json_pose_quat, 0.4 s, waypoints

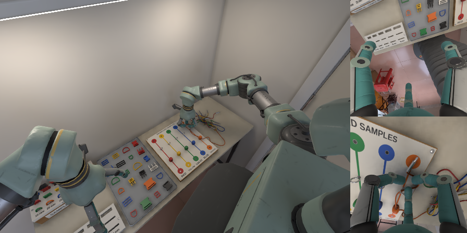R 498 -388 788, 0 0 -100, -39 -92 0, 18, tips 0 -16 133, 14 8 133, -18 9 133. L 405 171 1070, 0 0 -100, 0 -100 0, 142, tips 0 82 147, 71 -41 147, -71 -41 147. Base. Camera 159 149 1537, 43 -54 -73, -78 -62 -1
{"right": {"position": [0.498, -0.388, 0.788], "rotation": [0.001, -0.980, 0.201, 0.002], "gripper": 0.018, "thumb": [0.000, -0.016, 0.133], "index": [0.014, 0.008, 0.133], "middle": [-0.018, 0.009, 0.133]}, "left": {"position": [0.405, 0.171, 1.070], "rotation": [0.001, -1.000, 0.000, 0.001], "gripper": 0.142, "thumb": [0.000, 0.082, 0.147], "index": [0.071, -0.041, 0.147], "middle": [-0.071, -0.041, 0.147]}, "base": [0.000, 0.000, 0.000]}

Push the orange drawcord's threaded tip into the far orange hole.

{"right": {"position": [0.495, -0.396, 0.799], "rotation": [0.001, -0.991, 0.134, 0.001], "gripper": 0.017, "middle": [-0.015, 0.008, 0.133]}, "left": {"rotation": [0.000, -1.000, 0.000, 0.001]}}
